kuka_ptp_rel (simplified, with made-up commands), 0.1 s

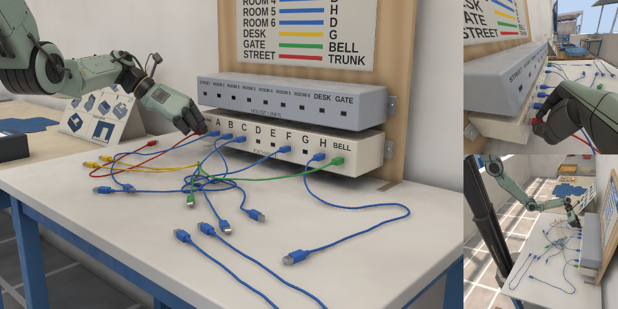R joints -8 27 64 -51 -87 141, 716 -104 78, 56 -29 -77, -47 -88 -1, 0, tips 20 43 148, 22 70 150, 8 54 77, -14 52 69. Torso joints 757. Base. Camera -422 -690 366, 88 38 -27, 39 -92 -2

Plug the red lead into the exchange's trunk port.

PTP_REL {A1 -0.04, A2 0.59, A3 -1.07, A4 -0.08, A5 -0.14, A6 0.63}
SET_index({index_x 1.0, index_y -1.2, index_z -0.1})
SET_middle({middle_x 0.0, middle_y -0.1, middle_z -0.9})
